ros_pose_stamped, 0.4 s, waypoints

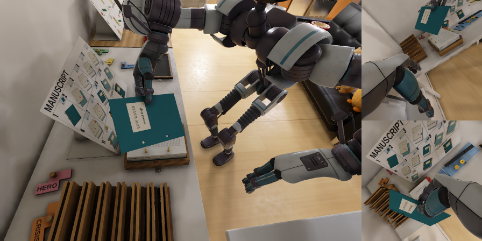R 693 111 246, 29 81 -51, 20 -57 -80, 0, tips 22 47 153, 30 66 154, 6 67 154. L 475 479 156, 0 0 -100, -92 39 0, 119, tips 22 14 152, 30 -130 154, 6 -130 154. Base. Camera 820 481 614, -37 -52 -77, -86 50 8
right_pose: {position: {x: 0.6928, y: 0.1107, z: 0.2461}, orientation: {x: -0.868, y: -0.018, z: -0.176, w: 0.464}}
right_gripper: {position: 0.0000}
right_thumb: {thumb_x: 0.0219, thumb_y: 0.0474, thumb_z: 0.1528}
right_index: {index_x: 0.0304, index_y: 0.0658, index_z: 0.1541}
right_middle: {middle_x: 0.0063, middle_y: 0.0671, middle_z: 0.1535}
left_pose: {position: {x: 0.4752, y: 0.4790, z: 0.1564}, orientation: {x: -0.553, y: 0.833, z: -0.002, w: 0.001}}
left_gripper: {position: 0.1190}
left_thumb: {thumb_x: 0.0215, thumb_y: 0.0136, thumb_z: 0.1519}
left_index: {index_x: 0.0299, index_y: -0.1296, index_z: 0.1536}
left_middle: {middle_x: 0.0058, middle_y: -0.1301, middle_z: 0.1545}
base: {forward: 0.0000, left: 0.0000, turn_left: 0.000}

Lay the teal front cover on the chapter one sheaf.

right_pose: {position: {x: 0.6609, y: 0.0925, z: 0.1890}, orientation: {x: -0.771, y: 0.171, z: -0.168, w: 0.590}}
right_thumb: {thumb_x: 0.0259, thumb_y: 0.0684, thumb_z: 0.1448}
right_index: {index_x: 0.0290, index_y: 0.0547, index_z: 0.1496}
right_middle: {middle_x: 0.0063, middle_y: 0.0631, middle_z: 0.1515}
left_pose: {position: {x: 0.4750, y: 0.4789, z: 0.1565}, orientation: {x: -0.553, y: 0.833, z: 0.000, w: 0.002}}
base: {forward: -0.0001, left: 0.0001, turn_left: 0.000}
